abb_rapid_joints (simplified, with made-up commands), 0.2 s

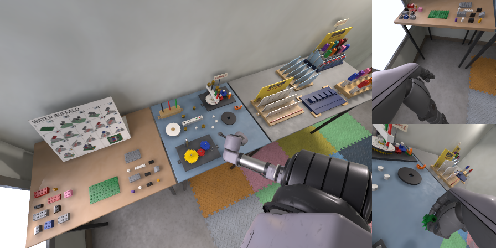R joints -30 26 96 -13 -78 116, 190 -529 63, 0 -1 -100, -19 -98 1, 13, tips 15 33 124, 22 61 125, 5 61 125, -12 42 58, -28 39 53. L joints -62 26 133 20 -56 34, 77 288 132, -41 -34 -84, -86 -17 49, 96, tips 15 12 123, 26 -105 124, 5 -106 125, -16 -106 122, -40 -102 103. Torso joints 621. Base. Head -53 60. Camera 200 -53 936, 30 -40 -87, -80 -60 0
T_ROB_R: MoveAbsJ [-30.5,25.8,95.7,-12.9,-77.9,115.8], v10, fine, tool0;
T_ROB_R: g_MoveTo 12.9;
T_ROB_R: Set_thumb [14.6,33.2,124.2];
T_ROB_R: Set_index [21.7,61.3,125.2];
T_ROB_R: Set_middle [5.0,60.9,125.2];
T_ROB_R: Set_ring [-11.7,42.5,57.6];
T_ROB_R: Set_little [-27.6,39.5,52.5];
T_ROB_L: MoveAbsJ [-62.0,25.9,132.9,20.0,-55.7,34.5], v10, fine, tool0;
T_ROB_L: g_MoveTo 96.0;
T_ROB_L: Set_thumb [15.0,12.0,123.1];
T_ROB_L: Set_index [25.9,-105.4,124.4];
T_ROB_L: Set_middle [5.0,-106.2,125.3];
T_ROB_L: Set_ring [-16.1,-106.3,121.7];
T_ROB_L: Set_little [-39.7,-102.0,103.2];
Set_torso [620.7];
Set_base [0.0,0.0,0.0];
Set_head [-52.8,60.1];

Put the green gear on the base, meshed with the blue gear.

T_ROB_R: MoveAbsJ [-31.0,23.6,98.4,-16.8,-74.6,108.7], v150, fine, tool0;
T_ROB_R: g_MoveTo 0.0;
T_ROB_R: Set_thumb [16.6,48.7,118.7];
T_ROB_R: Set_index [20.8,52.7,122.5];
T_ROB_R: Set_middle [5.0,52.5,121.7];
T_ROB_R: Set_ring [-11.6,43.1,56.4];
T_ROB_R: Set_little [-27.4,39.9,51.8];
Set_base [0.0,-0.2,0.0];
